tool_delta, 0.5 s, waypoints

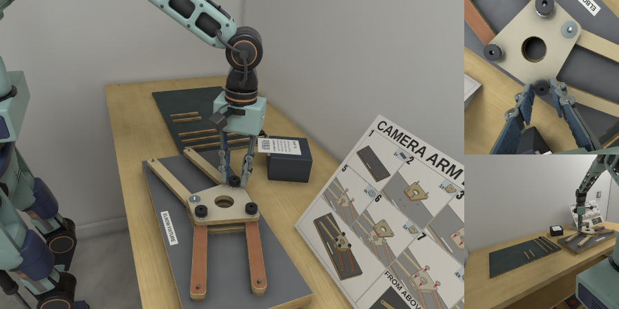R 29 441 615, -1 100 0, -96 -1 28, 30. Base. Camera 541, 3 53 85, 100 -5 0

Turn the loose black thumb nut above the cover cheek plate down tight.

R501500501501500443485 B500500500
